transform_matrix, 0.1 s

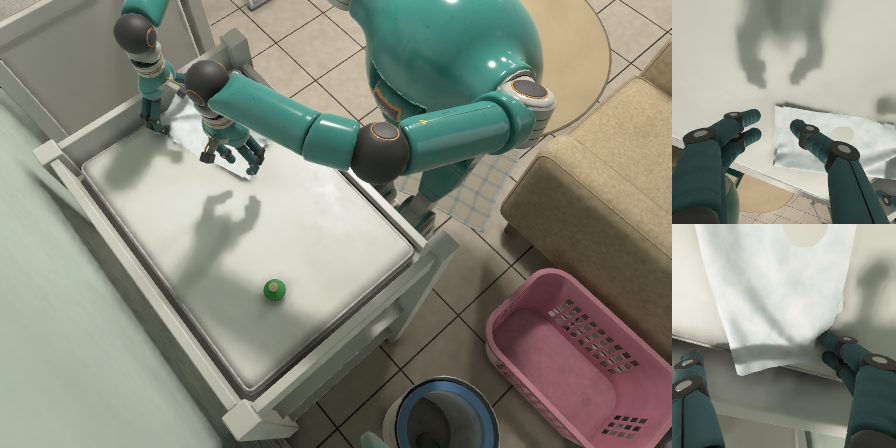R 528 -336 920, 1 0 -100, 93 36 1, 126, tips 0 -94 135, 12 46 147, -12 51 147. L 503 -103 977, -1 1 -100, 45 -90 -2, 32, tips 0 16 148, 12 -34 147, -12 -33 146. Camera 686 422 1837, -26 -30 -92, -76 65 0
right matrix: -0.358 0.934 0.013 0.528 0.934 0.358 0.000 -0.336 -0.005 0.012 -1.000 0.920; gripper: 0.126; thumb: 0.000 -0.094 0.135; index: 0.012 0.046 0.147; middle: -0.012 0.051 0.147
left matrix: 0.895 0.445 -0.008 0.503 0.445 -0.895 0.013 -0.103 -0.001 -0.015 -1.000 0.977; gripper: 0.032; thumb: 0.000 0.016 0.148; index: 0.012 -0.034 0.147; middle: -0.012 -0.033 0.146

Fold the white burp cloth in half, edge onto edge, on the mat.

right matrix: -0.357 0.934 0.003 0.528 0.934 0.357 -0.003 -0.336 -0.004 0.001 -1.000 0.923; thumb: 0.000 -0.093 0.136; middle: -0.012 0.052 0.147
left matrix: 0.895 0.445 -0.008 0.504 0.445 -0.895 0.013 -0.103 -0.002 -0.016 -1.000 0.977; thumb: 0.000 0.015 0.148; middle: -0.012 -0.033 0.147
